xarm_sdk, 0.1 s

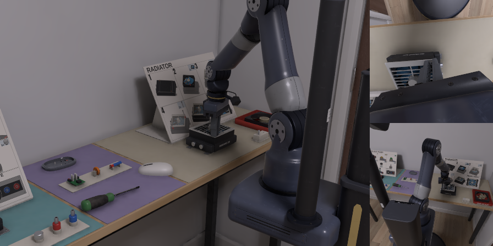R 413 -150 77, -1 0 -100, -15 99 0, 8. Base. Camera -452 1210 692, 56 -76 -34, -80 -60 3
arm.set_servo_cartesian([413.0, -149.5, 77.3, 179.8, -0.3, -171.2])
arm.set_gripper_position(62)
base.move(0.0, 0.0, 0.0)

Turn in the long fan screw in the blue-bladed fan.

arm.set_servo_cartesian([413.4, -149.4, 77.9, 179.8, -0.4, -188.7])
arm.set_gripper_position(178)
base.move(-0.1, 0.1, 0.0)
